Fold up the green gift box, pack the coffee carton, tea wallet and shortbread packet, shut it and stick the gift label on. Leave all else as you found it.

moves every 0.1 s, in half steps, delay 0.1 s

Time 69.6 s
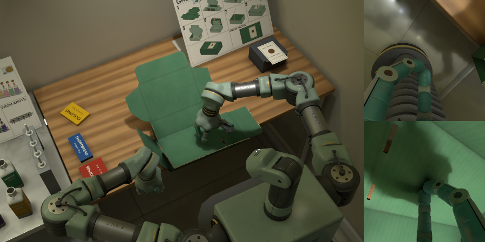C553 R508861501484599494411483459073t500383622i506504648m493505648e586790497 L460848439499598518491482598074t500617622i508496647m492496646e411779381

R503460497 L463538476
R502418500
R503384503500498500500i501497497m501498498 L499500496
R510394524501496498500i501495497
R515430542503494495500
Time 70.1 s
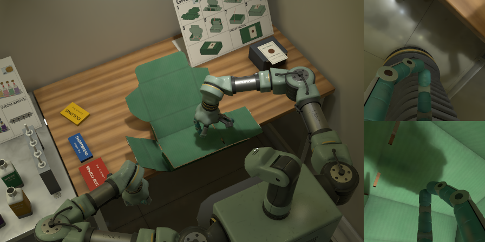C553 R508848501485599494411484458075t500383622i507506648m493504648e587780497 L451856434500598518495482598074t500617622i508496647m492496646e409783370

R511468536
hold
hold
hold
R508494516501498498500 L506496499
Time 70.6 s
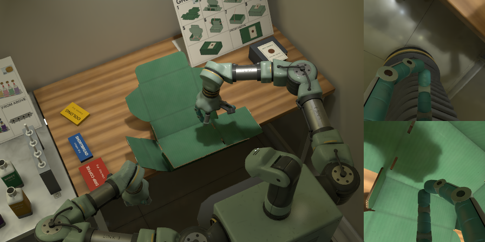C553 R510843507487599494411486456074t500383622i508504647m493504647e586777496 L451856434500598518495482598074t500617622i508496647m492496646e409783370

R514492540501496498500
R520490571502492493500 L506496499
R525490589504490493500 L504496499499500502500
R520492571504492493500
hold
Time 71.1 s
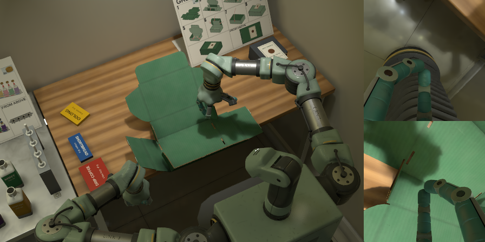C553 R513841519491599495413490452074t500383622i508504647m493504647e583775496 L452856434499598518495482598074t500617622i508496647m492496646e409783371

R507496511 L502498500500500500500
hold
hold
hold
hold
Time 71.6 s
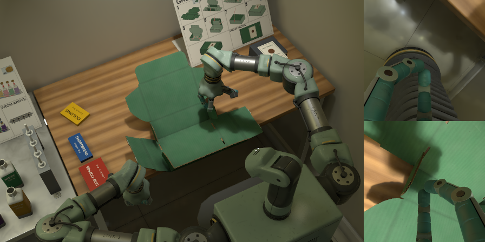C553 R514841522493600496413492451074t500383622i508504647m493504647e583775496 L451856434499598517495483598074t500617622i508496647m492496646e409783371

hold
L503496497
hold
hold
L504496499
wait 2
R509510502
R514524505
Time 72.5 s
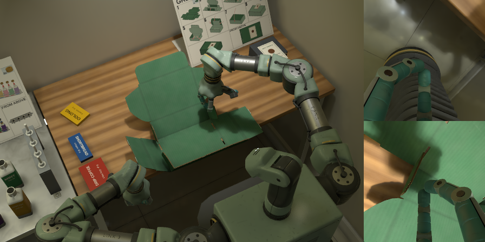C553 R514841522493600496413492451074t500383622i508504647m493504647e583775496 L452856434499598517495483598074t500618622i508496647m492496646e409783371

R518534508
R518534508
R514522505
hold
hold
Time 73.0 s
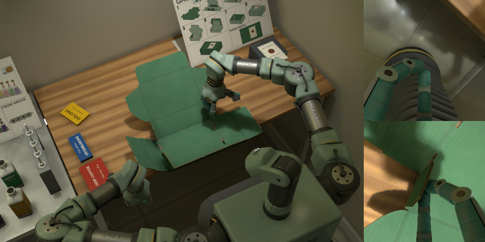C553 R516847523493600496413492451074t500383622i508504647m493504647e585779496 L452856434499598517495483598074t500618622i508496647m492496646e409783371

hold
Rt500520517
Rt500532523
Rt500529519
Rt500533514
Rt500535510
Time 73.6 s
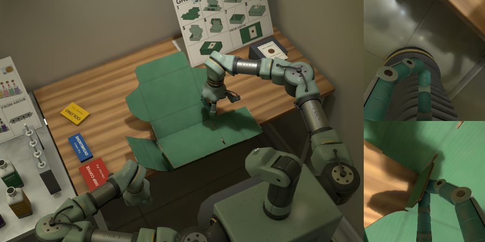C553 R516848523493600496413492451053t500414645i508504647m493504647e585779496 L452856434499598517495483598074t500618622i508496647m492496646e409783371

Rt500537506
Rt500537500
Rt500537495
Rt500532493
Rt500527493
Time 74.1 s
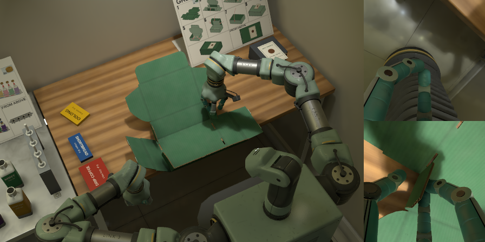C553 R516847523493600496413492451016t500469651i508504647m493504647e585779496 L452856434499598517495483598074t500618622i508496647m492496646e409783371

Rt500519494
Rt500516494i499500500
Rt500522488i499498499m501498499
Rt500525485i498494499m501496498
Ri498489497m502491497
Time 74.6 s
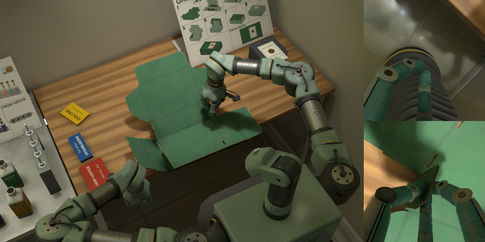C553 R516847523493600496413492451003t500495645i507509647m493509648e585779496 L452856434499598517495483598074t500618622i508496647m492496646e409783371

Ri498483496m502486496
Ri497480494m503481494
R505500495502500500500t500502499i494490495m506492496
R511504485506500500500t500514491i479483483m521485484
R514508476508498500500t500526480i468477469m532479470
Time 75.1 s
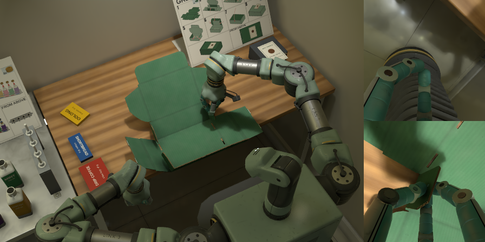C553 R516848523493600496413492451002t500494646i506508647m493508647e586779497 L452856434499598517495483598074t500618622i508496647m492496646e409783371

R515510469508496500500t500531475i466476465m534477465
R515512469508496498500t500530476m533477466
R515516469505498497500t500529478i468476466m533477467
R513520472505498495500 L502498500
R513522472502498493500i467475464m532477467
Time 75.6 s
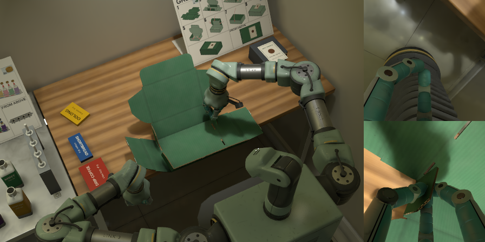C553 R519849518493600502414495449000t500495645i504508646m494507646e590779497 L452856434499598517495483598074t500618622i508496647m492496646e409783371

R514526474500498492500
R512528476498500492500m533477465
R510528483496500491500
R506524490489500490500t500529477
R502520500484500488500m533477466
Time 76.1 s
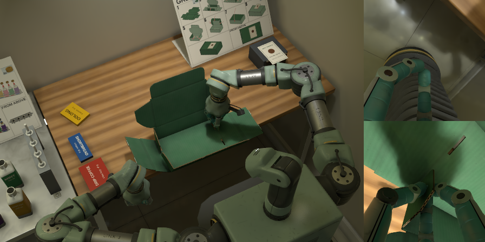C553 R521854513498600504414500448000t500495645i504508646m495507645e590780497 L452856434499598517495483598074t500618622i508496647m492496646e409783371

R501520504482500488500
R499518504485500489500
hold
hold
Rt500528478
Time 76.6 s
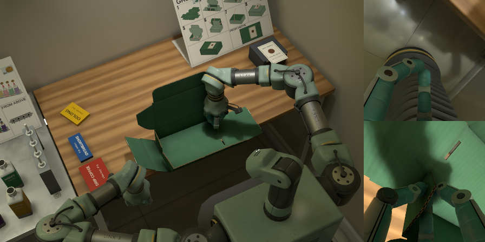C553 R521855513504600494414501449000t500495645i504508646m495507645e584781496 L452856434499598517495482598074t500618622i508496647m492496646e409783371

R502516501
hold
L505496503
L520482515
R502518501 L539466531500496500500
L557460543503490495500
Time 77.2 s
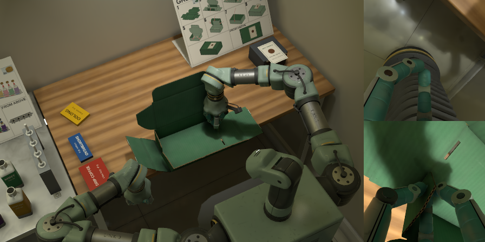C553 R521855513504600494414501449000t500495645i504508646m495507645e584781496 L453855435499598517495483598074t500618622i508496647m492496646e409783372

L564466549505484488500
R502520501 L569480550510476481500
L569492552512470474500t500499501
L569498552515466469500
R502522501 L569500552516464467500t500499501
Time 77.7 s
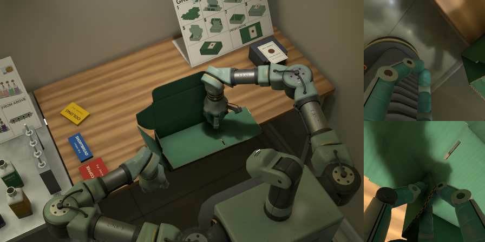C553 R521855513504600494414500449000t500495645i504508646m495507645e584781496 L467850446507597523477479595073t500617623i508496647m492496646e412783385

L564502549519464460500t500499501e504548509
L560502547522466455500
L537504546519476462500t500499501
L512504546514490474500t500499501
L494506549510500483500t500499501
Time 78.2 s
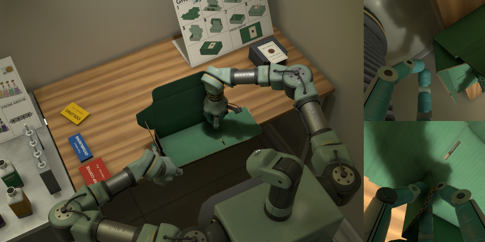C553 R521855513504600494414501449000t500495645i504507646m495507645e584781496 L479850457527587540449478583072t500615624i508496647m492496646e413795386

L489506546507502488500t500499501
L492504533506502492500t500499502
Lm501503500
R504522501 Lt500498502m501504501
Lt500501498m501505500
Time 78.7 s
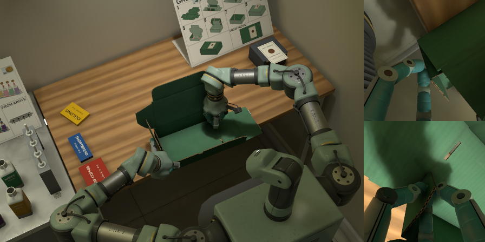C553 R520855513504600494414500449000t500495645i504508646m495507645e584781496 L478851463533584543449477583071t500614626i508496647m493496647e413797386

Lt500503496
Lt500504496
hold
hold
L511498510498498499500t500499501m500497499
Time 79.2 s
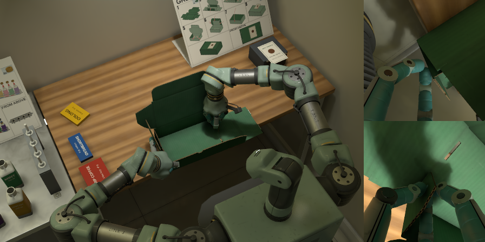C553 R520855513504600494414500449000t500495645i504508646m495507645e584781496 L478851463533584543449477583073t500617622i508496647m493498647e413797386

L519498516497496497500m500495498
L526498522497496495500m499494498
L530500521497496495500t500500499m499498499
L527502518496496499500m500502501
L524504514t500502499i498503499m500504502
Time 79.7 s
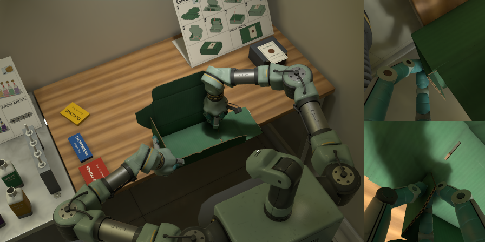C553 R520855513504600494414500449000t500495645i504508646m495507645e584781496 L482851467533584543445480581073t500614625i508495647m493493646e415798391

L525508510493498506500t500503497i497504497m502508501
L525510510493500506500i497503498m502509501
L523506511492500508500i499500500
L525506510490500509500i500498501m501505499
L527506510486498510500t500498503m500499498
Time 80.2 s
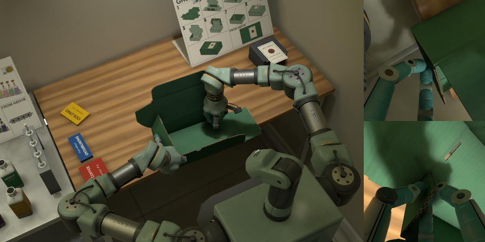C553 R520855513504600494414501449000t500495645i504507646m495506645e584781496 L485852468528586542441481579073t500619620i507498647m494500648e417798396

L528506511486500510500m498496499
L522506507t500496505m498495499
Lt500494507m499497500
L509504502494506501500
R504520499 Lt500493508
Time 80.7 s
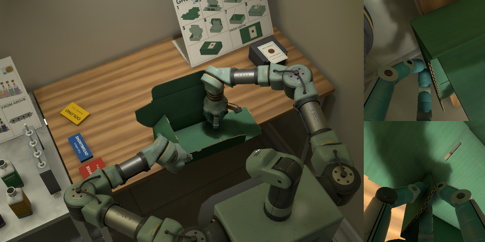C553 R520855513504600494414500449000t500495645i504507646m495507645e584781496 L487852469523589539439482577076t500620619i508496647m493496647e420797403

hold
R502500501500500500500 L502498501500500500500t500492508
Lm501501500
Lt500494507
Lm501504499
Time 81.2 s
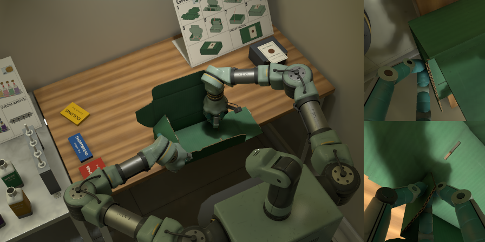C553 R520855514504600494414500449000t500495645i504507646m495506645e584781496 L487852470521589540438480576074t500616623i507496647m493493647e420797403

Lt500495505m502507498
Lt500495505m502508497
R502506500498498499500 L505506497494508500500t500498503m502510496
R502510501495498497500 L507512496491512498500t500499502m503510495
R501508504 L510512498489512499500m503510495
R500500506 L508510498t500496505m504507496
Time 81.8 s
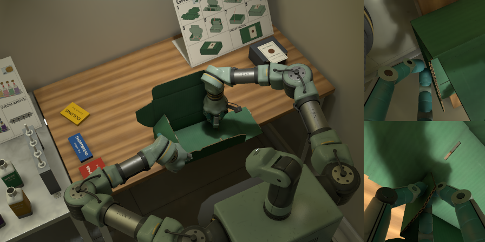C553 R520855514504600494414500449000t500495645i504507646m495506645e584781496 L488852470523590538440482578075t500620619i507496647m493498646e420796403

R500498506 L511510501485500504500t500495506m504503498
R499498504 L514510505474492513500
L520512505466486519500
L522512507460482523500
L518510506465486517500
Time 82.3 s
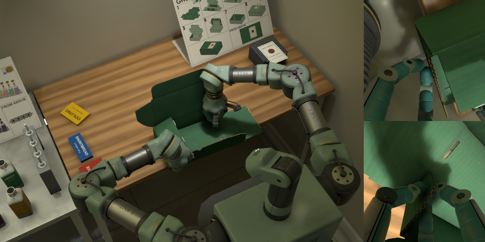C553 R520855515505600493414501448000t500495645i504507646m495506645e582781496 L490854470514595528438486577073t500620619i508496647m496501644e427792415

L511508501
hold
hold
hold
hold
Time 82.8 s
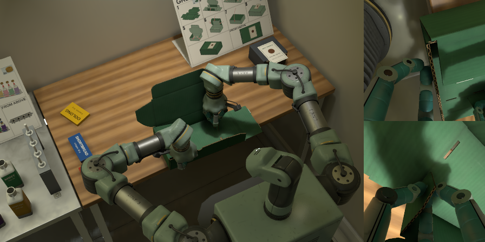C553 R520855515505600493414501448000t500495645i504507646m495506645e582781496 L491854471506598518434490575073t500620619i508496647m497501644e431789420

L501506498495500497500
hold
L503506497492500500500
L506506499486498503500
L506508500483496506500
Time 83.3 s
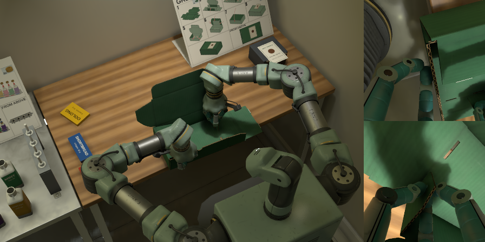C553 R520855515505600493414501448000t500495645i504507646m495506645e582781496 L491854471505598518434490574073t500620619i508496647m497501644e431789420

L508508500481494507500
L503498489476508502500
L495488474467526498500
L481484466466546496500t500496504m497494503
L468488463474558496500t500496505m497494503
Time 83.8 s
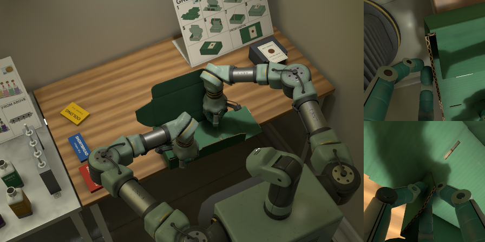C553 R520855515505600493414500448000t500495645i504507646m495506645e582781496 L491854470500600506436495577073t500620619i508496647m496502644e435785425

L468496471484550496500
hold
Lt500495505
L499502494t500494506
Lt500495505
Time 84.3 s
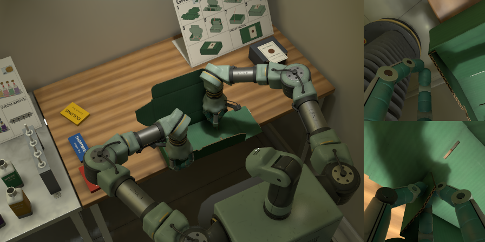C553 R520855515505600493414501448000t500495645i504507646m495506645e583781496 L486852465501600496461504592074t500618622i508496647m493497646e433781423

hold
R501498498500500500500 L500498498500500500500t500498502
hold
Lt500498503
Lt500497503
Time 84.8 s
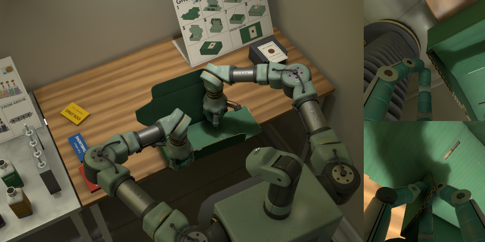C553 R520855515505600493414500448000t500495645i504507646m495506645e583780496 L487851466500600498461502592072t500615624i508496647m493497647e433781423

Lt500496504
R500498498 L492502492496508499500t500499501
L476502479491524496500t500502498
R497496497500500498500 L463502468489542497500t500503497
L454500466491554496500t500501499
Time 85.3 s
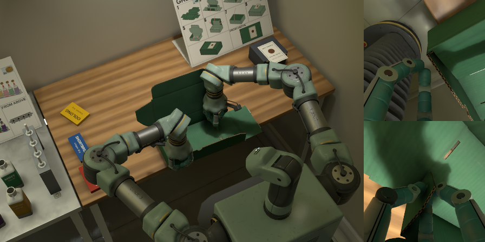C553 R520855515505600493414500448000t500495645i504507646m495506645e583780496 L485851464501600496469504595074t500618622i508496647m493497647e431780421

L451500471493562498500t500498502
L451500479495564497500
L453504487498566499500
L453506495500566498500t500500501
L452508500502566500500
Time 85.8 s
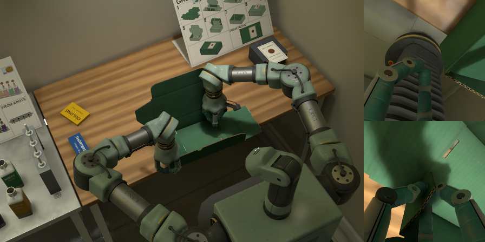C553 R520854515505600493414501449000t500495645i504507646m495506645e582780496 L474852460500600494514506599074t500618622i508496647m493497647e426776414

R501500498 L452508506502564500500
L454506512504564501500t500498502
L457506517507564502500
L460506521507564504500
L460508523507564504500
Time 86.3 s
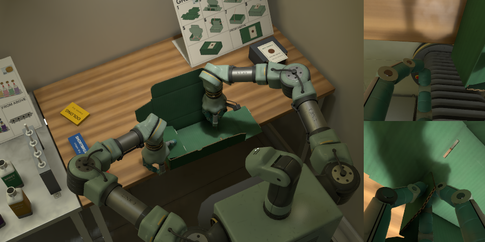C553 R520854515505600493414501449000t500495645i504507646m495506645e582780496 L465853463498600498554502584074t500618622i508496647m493497647e424775411

L464506528507564504500t500498502
L469504533507566502500
L474500536505566503500t500498502
L477498539503566503500t500498502
L484498533503556503500t500498502
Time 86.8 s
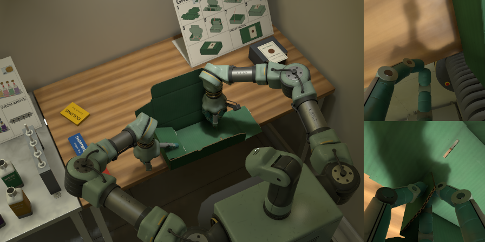C553 R520854515505600493414501448000t500495645i504507646m495506645e582780496 L458854470498600505587499550073t500616623i508496647m493497647e423774410

L489498521t500498503
L496498507500516502500t500497503
Lt500496504
Lt500498502
Lt500500501
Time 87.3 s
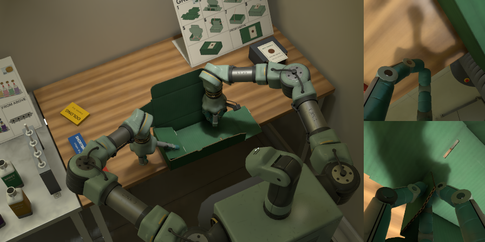C553 R520854515505600493414501448000t500495645i504507646m495506645e582780496 L455854474499600507596499527072t500616624i508496647m493497647e425773411

L501500498t500482514i496502499m503501500
L504500499t500460524m504501500
L509502502
L511504503t500477512i495503497m505502497
L512504505498500500500t500487507i491505495m508504495
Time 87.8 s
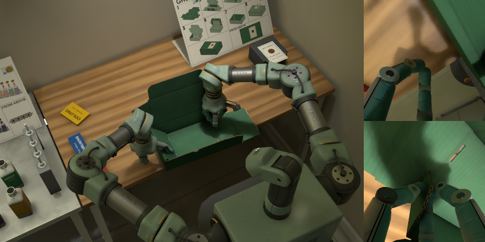C553 R520854514505600493414501448000t500495645i505507646m496507645e582780496 L456854475499600507596499527053t500588643i507497648m494497648e425774411

L512502507t500489504i487506495m511505495
L514502507t500486502i486506495m513505496
L514502507t500488501i487505495m512504496
L514502507t500490500i488504494m512503494
L512502507498500500500t500491500
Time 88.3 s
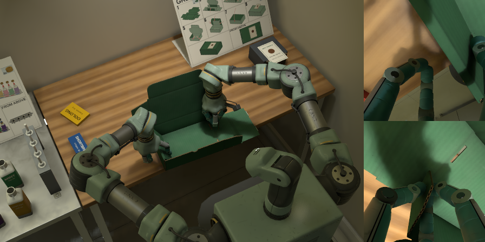C553 R520854514505600493415501448000t500495645i505507646m496507645e582780496 L459855476499600506596499527040t500572648i506501648m495502648e426774414

L512502507t500492500m511502494
L512502505t500494500i489502493
L511502503t500495500m510501494
L511500503i490502494
L511500503m509501495
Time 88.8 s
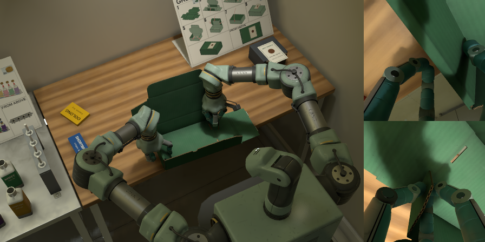C553 R520854515505600493414501448000t500495645i505507646m496507645e582780496 L461856478499600505596499527035t500563647i506502647m495503647e428775416

L511500503i490502495
L511500503
L511500503i491502495m508501495
L511502503
L511502503500500500500
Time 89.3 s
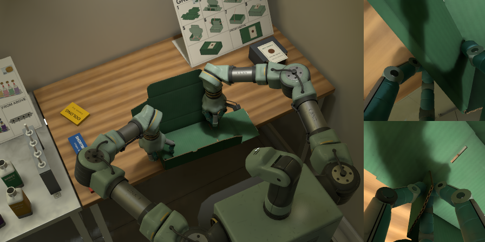C553 R520854515505600493414501448000t500495645i505507646m496507645e582780496 L463856479499600505596499527034t500562647i506503647m494504646e430775418

L511504503501500498500i492501495m508501496
L511502503
L513504503501500498500m509501496
L513504503501500498500t500498500i489502495m511501495
L513506503t500497500i487503494m512502494
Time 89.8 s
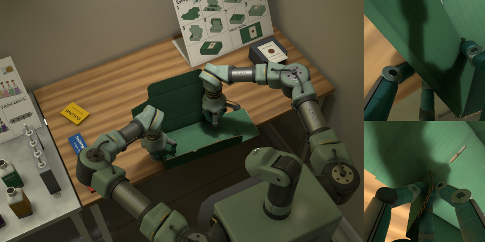C553 R520854515505600493414501448000t500495645i505507646m495507645e582780496 L465857479501600506596498527034t500562647i506502646m494503646e430776419

L511506503500502498500t500496500i486504493m514503493
L511508503498504499500t500495501i484505492m515504493
L509508504498506500500t500495501i483506491m517505492
L509508504498506500500t500495501i482507490m518505490
L509506502t500495500i481507488m520506488
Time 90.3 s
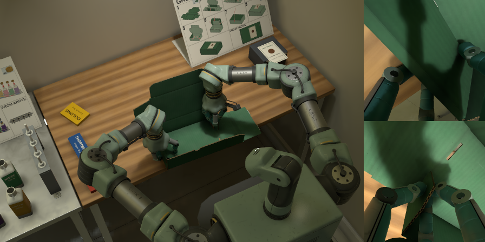C553 R520854515505600493414501448000t500495645i504507646m495507645e582780496 L467858480502600506597497526030t500558648i505501647m495503647e431777420

Lt500494499i480507487m521506487
Lt500494499i479508486m522507486
Lt500494500i477508485m523507486
Lt500493500i476509484m524507485
Lt500492500i475509484m525507484
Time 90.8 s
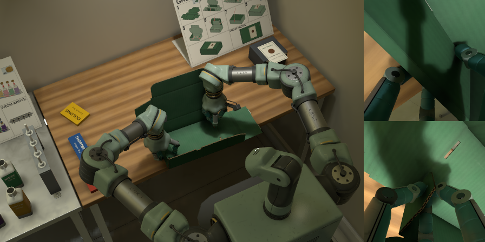C553 R520854515505600493414501449000t500495645i504507646m495506645e582780496 L467859481502600505597497524027t500553647i505503647m495504647e431778421

Lt500486499i475508483m525507483
Lt500481502i475508483
Lt500479500
L502500500t500469492
Lt500468489
